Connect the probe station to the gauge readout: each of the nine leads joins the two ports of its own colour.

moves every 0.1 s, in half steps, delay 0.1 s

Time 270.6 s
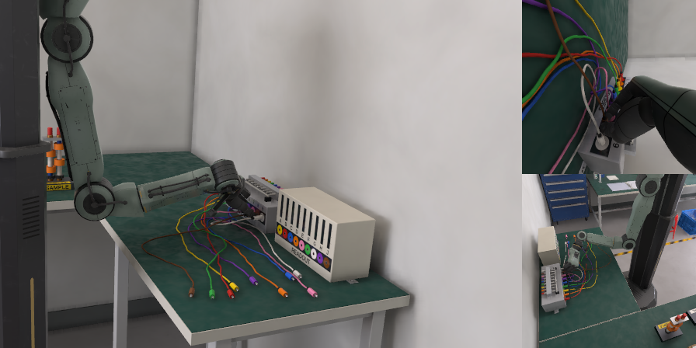C515 R503651709564566539451496587000t520543648i522568650m508554576r486552567e404627640

R510500502
R515498505
R519498505
R521498506
R523498506
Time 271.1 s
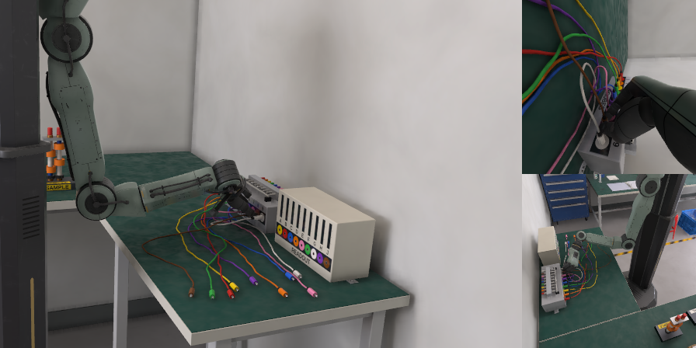C515 R504651710563567539451496587000t521544648i522568650m508554576r486552567e405626640

R525498506t503532486
R522500504
R526498504
R530498505
R532500505
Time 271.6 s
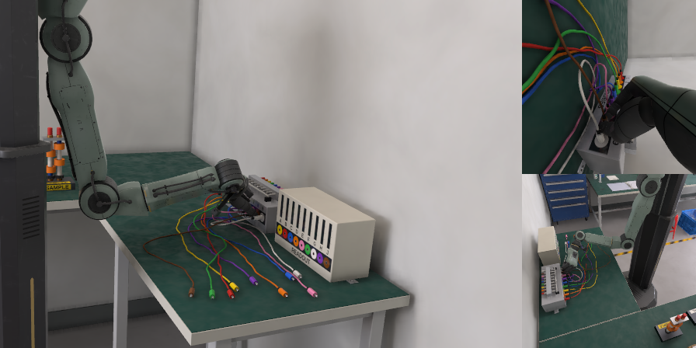C515 R506651710563567539451496587000t522544648i522569650m508554576r486552567e407626641

R532500505
hold
R521502506
R514504502
R508506501
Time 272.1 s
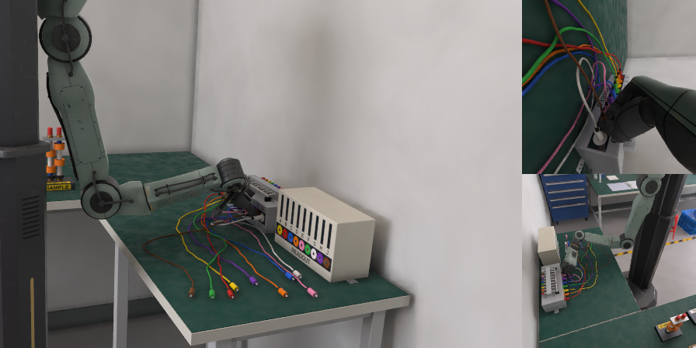C515 R507650710563567539450496587000t526546648i521569651m508554576r486552567e408626641

R504506501
R498506500
R494506499
R492506499
hold
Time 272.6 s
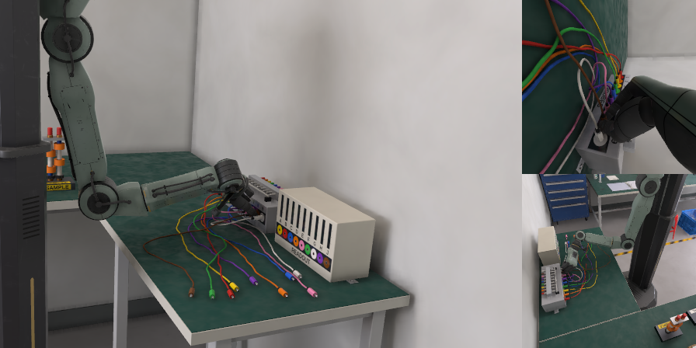C515 R506651710564566539451496587000t524546648i521570651m508554576r486552567e406626641

hold
R494502499t500524490i505472488
R494500499t500509497i502489497
R492496499t500499500i500501500
R487490496
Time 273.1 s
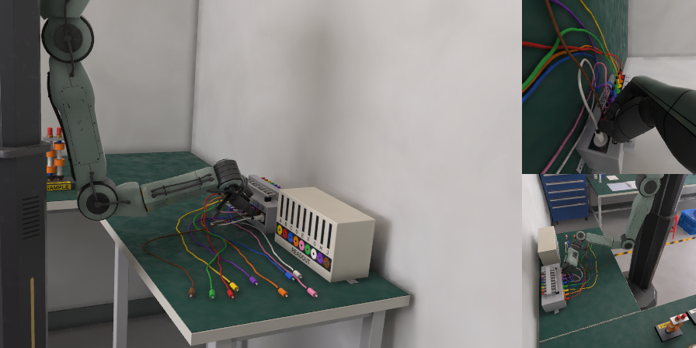C515 R506651710564566539451496587000t524545648i522570651m508554576r486552567e405626641

R475478490
R469468480500502500500t501500500i499501500
R469464458498514502500t499496501i499504500m500500502r500498504
R472466436498528502500t497494501i499505500m500500505r500497507
R482474418499542504500m500497507r500497508
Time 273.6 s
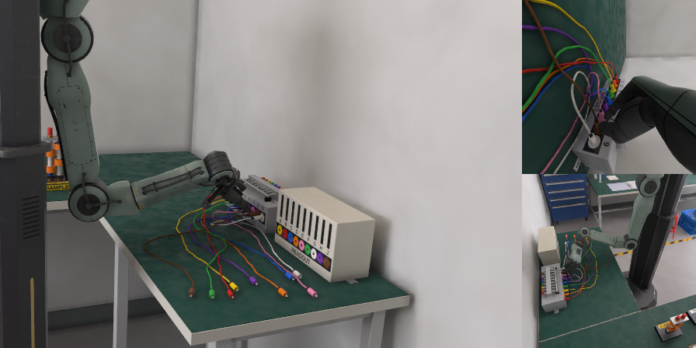C515 R499644705566567536455496589000t524543648i521572651m508554576r486551568e399627639

R492482405499550504500m500499508r500499507
R499484400499554504500t498498500m500501505r500500505
R501486399499558504500i500500499m500501504
R501488399499558504500r500500502
R499488398499556504500m500500502
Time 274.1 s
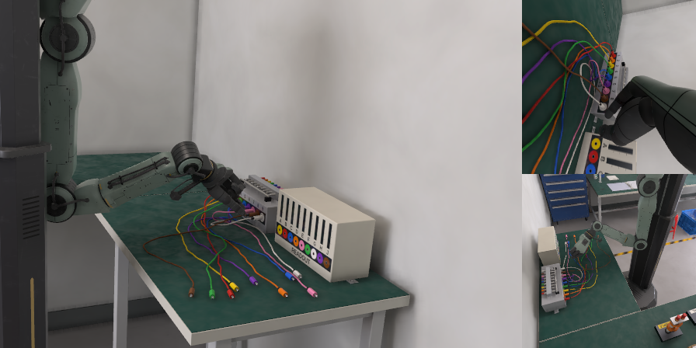C515 R497639678572570503500495600007t520538649i521575650m508553586r487548578e380628635

R501490399499558504500m500500502
R503494397500558502500
R503500397498558500500
R503502397498558498500
R503506397496558497500
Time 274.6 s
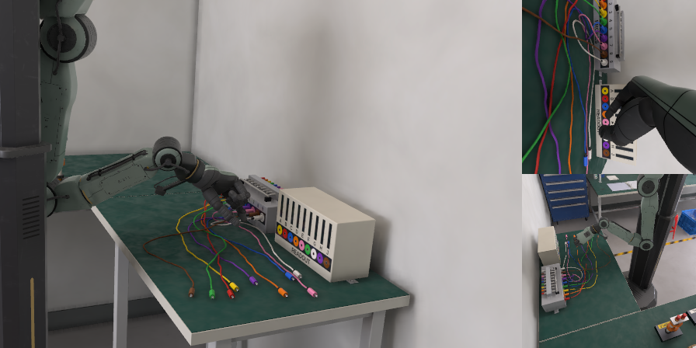C515 R497637648561572468551495586008t519537649i521575650m508553589r487548579e370626635

R504510395494558497500
R506514395494558497500
R508516396494558497500
R508514396492556497500
R507516400492554499500
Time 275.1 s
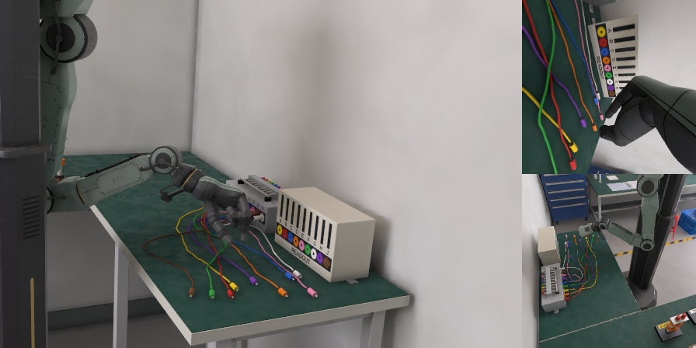C515 R497639618537570439588495547008t519537649i521575650m508553589r487548579e370626636

R507524412490550498500
R507532426484542497500
R504542450480528497500
R502546474476518496500
R502542490480508499500
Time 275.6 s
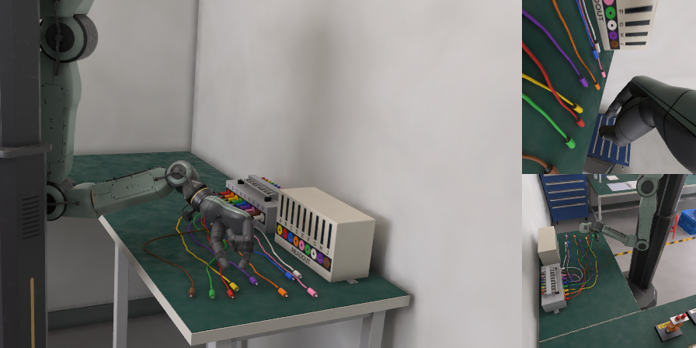C515 R497647595510562422600495509008t519537649i521575650m508553589r487548579e377628636

R502532498486502500500
R502518500492500501500
hold
R500500500
hold
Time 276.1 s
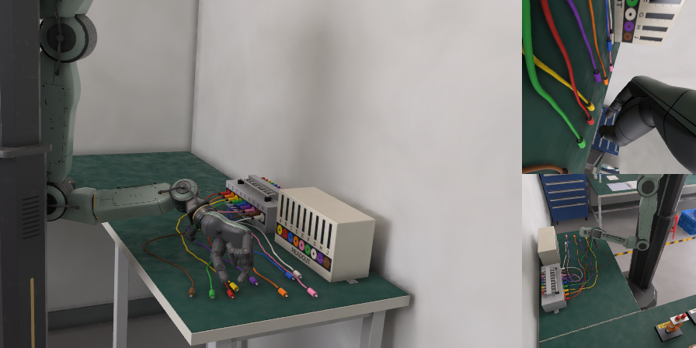C515 R497653594507553415600495505008t519537649i521575650m508553589r487548579e377627636

R500502500
R500516500
R498530500500498500500
R498532500
R500526500
R500520500
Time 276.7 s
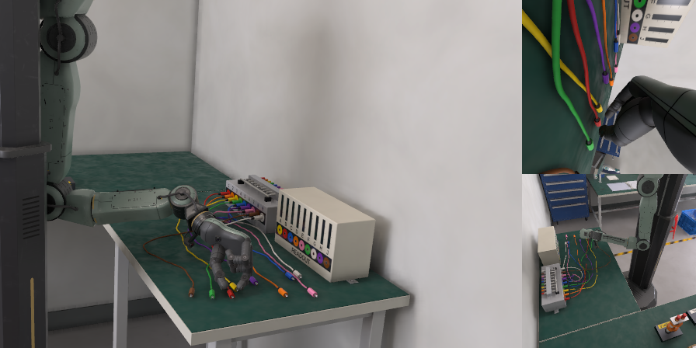C515 R497658594507553415600495506008t519537649i521575650m508553589r487548579e376627636

R500514500
R500508500
R500502500
hold
Rt501500500
Rt501502500
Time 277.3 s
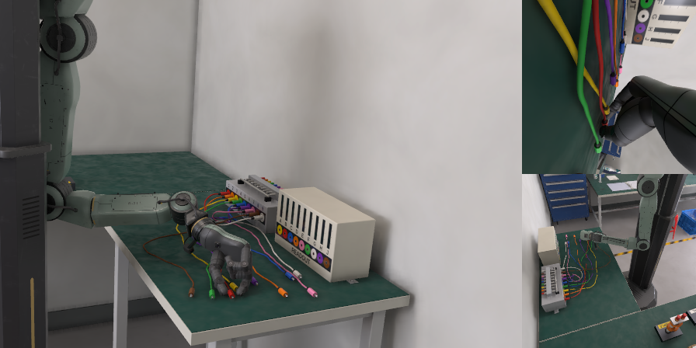C515 R497661594508553415600495506008t518537649i521575650m508553589r487548579e376627636

Rt501505500i500496500
hold
Rt501505500i500496500
Rt501504500i501496500
Rt501502499i500498499
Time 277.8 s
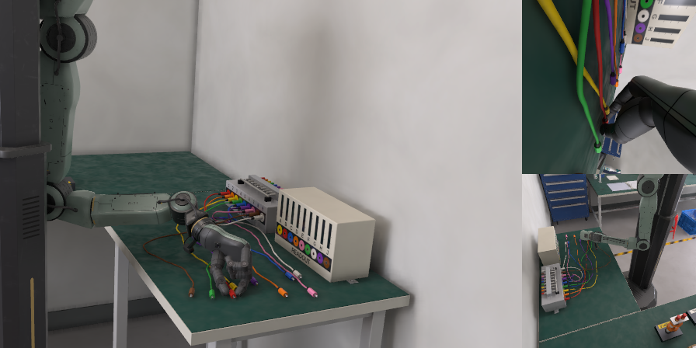C515 R497661594508553415600495506002t519542649i521572650m508553589r487548579e376627636

Rt501505498i501495498m500500498r500500498
Rt501506498i501493498m500500496r500500496
R500496500i501494498
R500480500m500500496r500500496
R504460503500498500500t501506498m500500496r500500497
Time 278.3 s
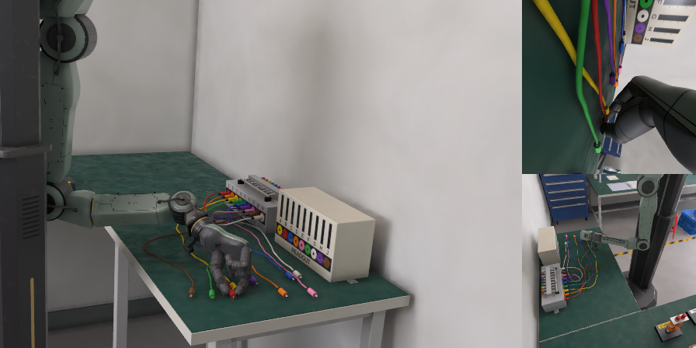C515 R497661594508553415600496506000t519543648i521571650m508553585r487548576e376627636

R516448513500494498500m500500496r500500497
R530444525501490494500m500500496r500501497
R549444543503484492500
R565442560503476492500i501494499m500500497r500501497
R569436571506474491500i501493498m500500497r500501497
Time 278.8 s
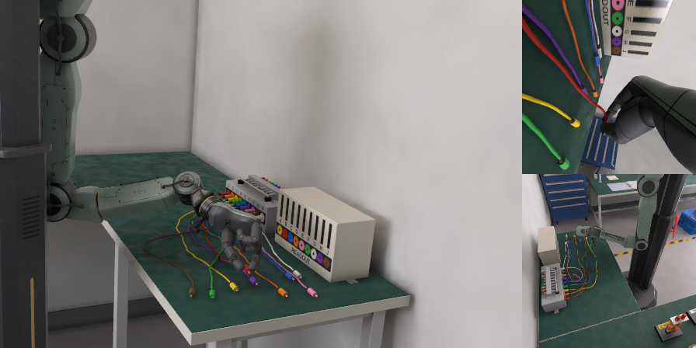C515 R506646601519554418598491516000t519544648i521571649m508553579r487549571e380628635

R562430577506474491500t500507498i501491497m500501497
R549424583506474491500t501509498i502490497r500501498
R538420588508474491500t501511497i502489497r500502499
R529422592507474493500t501513496i502487496
R531428594507474493500t501514496i502485495
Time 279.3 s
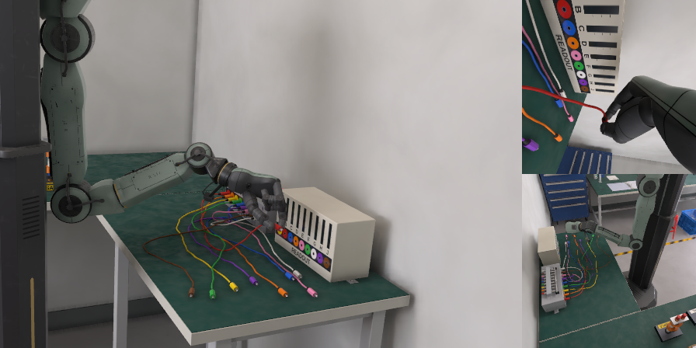C515 R521626624542555428590482539000t519544648i522570650m509554576r486552568e391628636

R539448592507476493500
R548468587507478493500t502515495
R548484575507482495500
R544494562505484497500
R537502545505488497500
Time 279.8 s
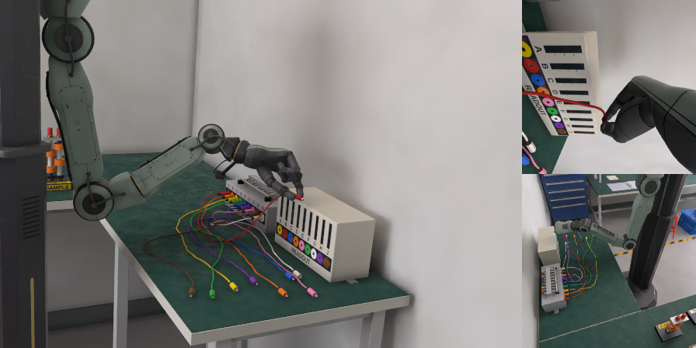C515 R533615648558556441580475555000t519545648i521570650m509554576r486552568e403627640

R527508533505492497500
R517516521502494498500
R510520510t501509497i502489496m500500499
R504514503t500504499i501493498
R500504500
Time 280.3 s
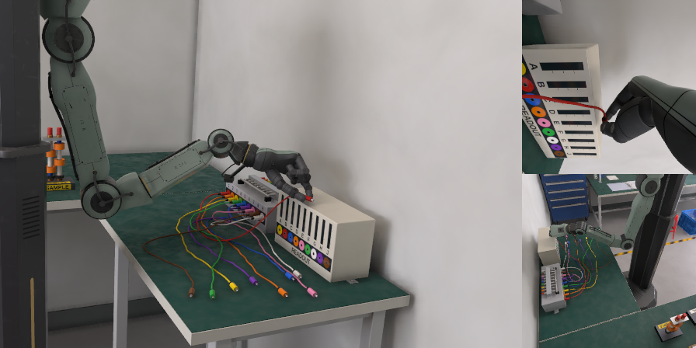C515 R539618655562556445576473559000t519544648i522570650m509554576r486552568e407626642

hold
Rt501506498
R500500500i501495498m500500501
R502506500t501504499i501496499m500500502r500499501
R504512503t500503499i500497499m500499503r500498502
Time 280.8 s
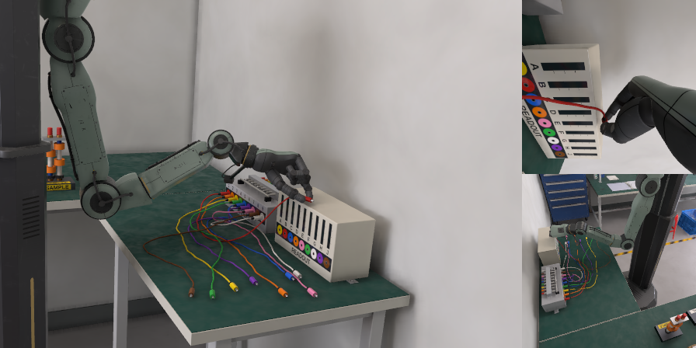C515 R539619655562556446576473559000t519543648i522570650m509554576r486552568e407626642

R504514503m500499504r500498503
R502514502m500499504r500499503
R502512502r500500503
R502512502
hold
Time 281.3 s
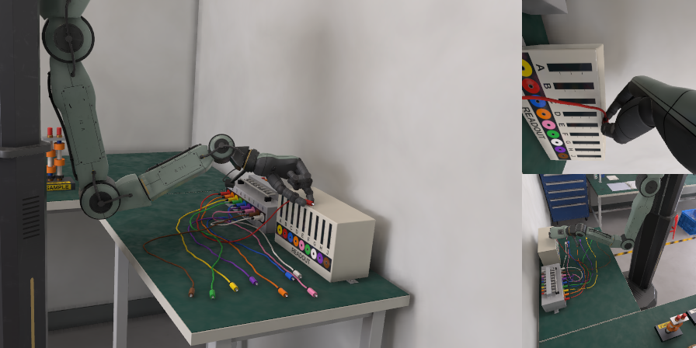C515 R540622656562556445576472559000t517544648i521571650m509553581r487550572e406626642

Rt503502500m499500501
hold
Rr500499501
Rt503505499i501493498m500500501
R498498498t503515495i503484494
R496490497t505526490i505474489m500500499r500501499
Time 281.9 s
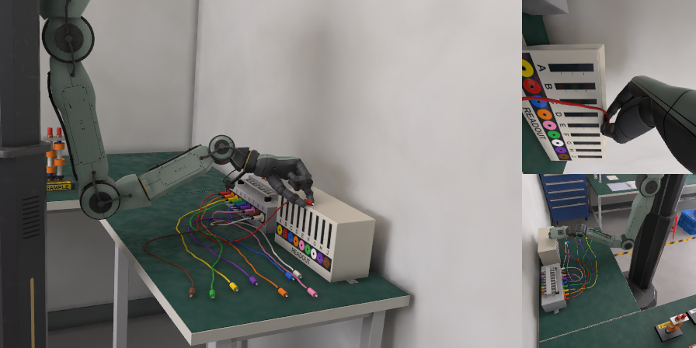C515 R540622656562556446576472559000t518543648i521571650m508552582r487549573e406626642

R491484494t504528489i505472488m500500497r500501497
R485480491500498500500t503520493i501480492m500500496
R471484489500490502500t504511496i497486495m500500496r500501497
R459490489497482504500t506512496i500486495r500501497
R455496490495472503500t507514496i503485495m500501498
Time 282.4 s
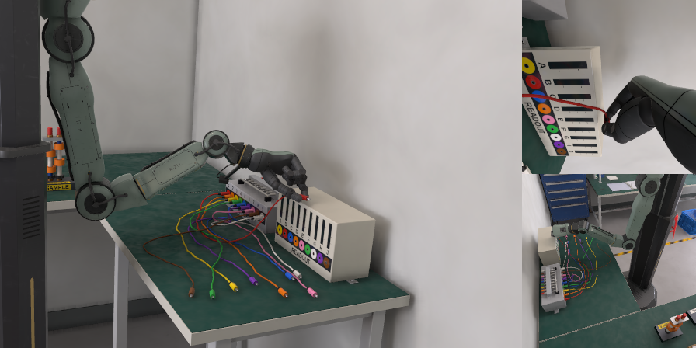C515 R535618654564557449573474563000t517544648i521570650m508553578r486551570e404627641

R453500492495466505500t505518494i503482493r500501498
R456504497495464505500t505523492i504477491m500501499
R461512502493462505500t504526490i504474489
R465518502493460505500t505529488i505471487
R472526507493458505500t505530487i503470485
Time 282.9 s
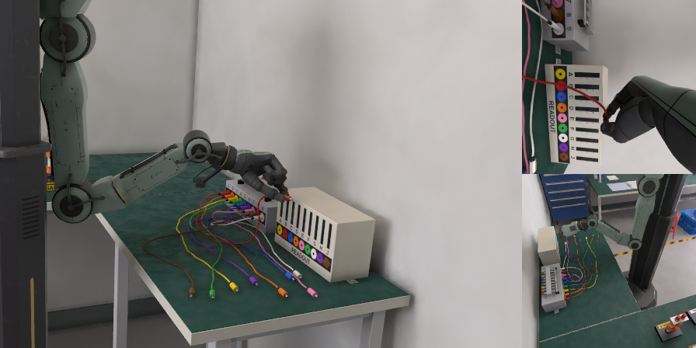C515 R523620654576557469549481585000t518545648i527569650m508554576r486552567e392628636

R482538513491454505500t508528488i499470485
R487548518491450505500t511528488
R488552522491448505500
R490556523489446502500
R490556523490444500500t512529487i504471486
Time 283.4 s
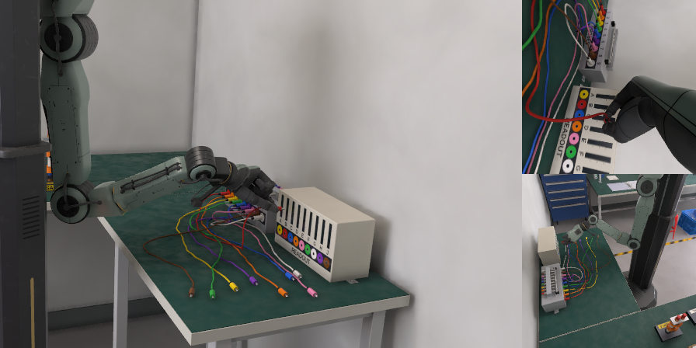C515 R518631660581558501506490599000t516545648i523569650m508554576r486552567e392628636

R492554521490446500500
R495550519490452500500
R501548518492460501500
R513548516494468501500
R522546514496478501500
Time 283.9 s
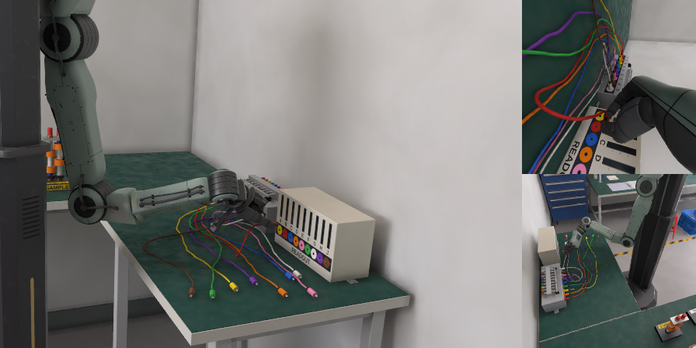C515 R517645667575558531463499593000t519544648i522569650m508554576r486552567e404627634

R520534512498486502500t508527489i504474488
R513520506498492500500t508530487i505471486
R506508501t507529488i504472487
R500502500t506522492i502479491m500501499
Rt505515495i501486495m500501498r500500499
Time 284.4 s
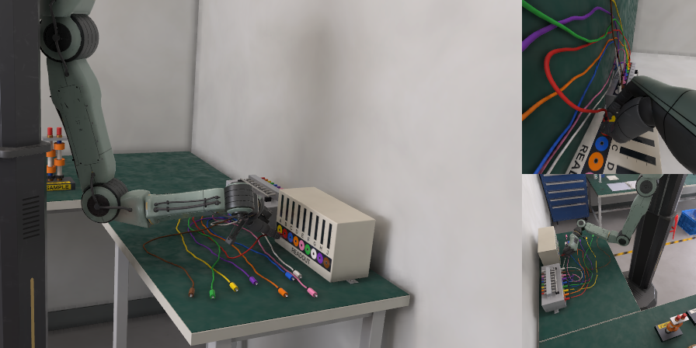C515 R521652669572558537454500589000t520544648i522569650m508554576r486552567e412625633

Rt505513496i501488496m500500499
hold
Rr500500501
hold
R502498500t500514495i502487495m500500501
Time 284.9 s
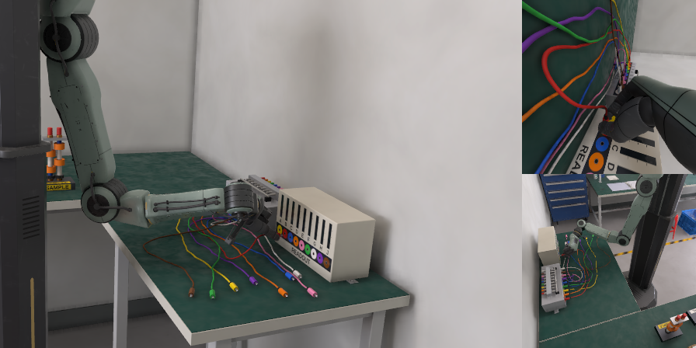C515 R521652669572559537454500589000t524543649i521570650m508554575r486552567e412625633

R506498503
R507498505
R507498505
R506500503
R506500503
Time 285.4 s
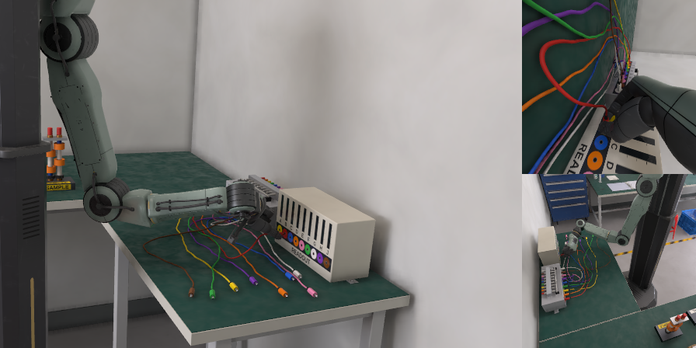C515 R523651670572559537454500589000t523543648i522570650m508554576r486552567e413625633

R506498503t499514495
R508498503
R510500504t499517494i503483494
Rt499520493i504479492
Rt499523491i504476490
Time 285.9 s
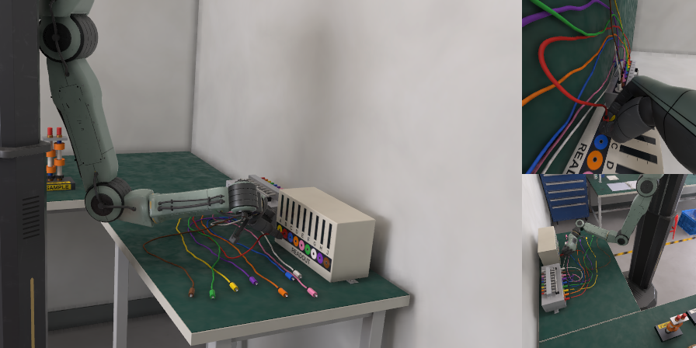C515 R523652670572559537454500589000t523544648i522570650m508554576r486552567e415624633

Rt500527489i505473488
Rt501530487i506471486
R506500501t500531487i506469486
R502500500
R500500498500500500500
R502502498
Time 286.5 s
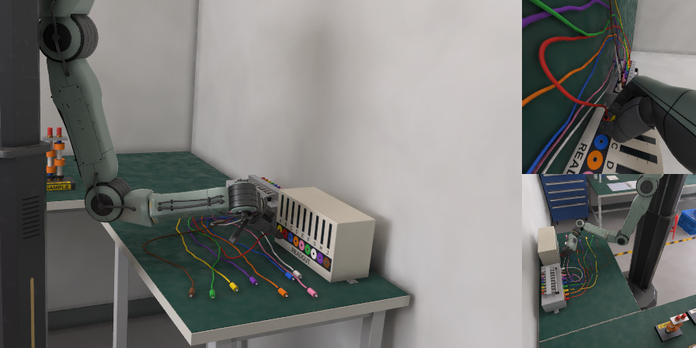C515 R523652670572559537454500589000t522545648i522570650m508554576r486552567e414624633

R506500501
R513500504
R517500505
R519500505
R519500505
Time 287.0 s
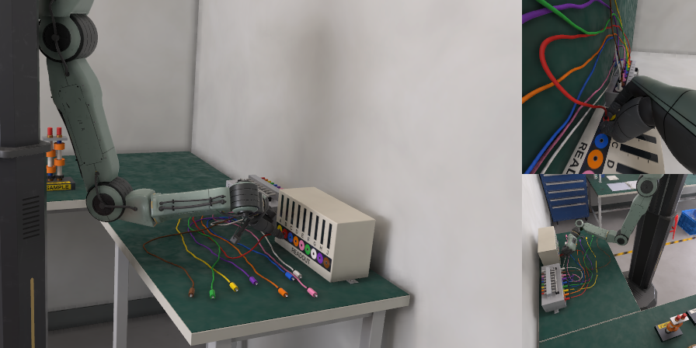C515 R524652670571559538453500588000t521545648i522570650m508554576r486552567e416624633

R521500506
R521500506t503531486
R520498503
R524498504
R526498504
